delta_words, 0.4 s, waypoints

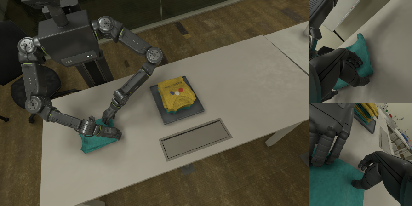R -337 973 422, -6 100 0, 98 6 17, 37, tips 13 15 104, 18 64 105, 4 65 105, -11 64 102, -23 66 92. L -378 971 534, -13 99 -9, 82 15 55, 37, tips 13 -15 104, 18 -64 105, 3 -64 105, -10 -65 102, -23 -67 91. Base. Camera 997, -8 83 55, 100 10 0

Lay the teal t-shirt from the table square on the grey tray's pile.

R down 11 near 1 tipaway 0 close 1t500500500i499501500m500500500l500499501 L left 1 down 12 tipaway 0 close 1t500501500i500499500m500499500l500500500 B500499500
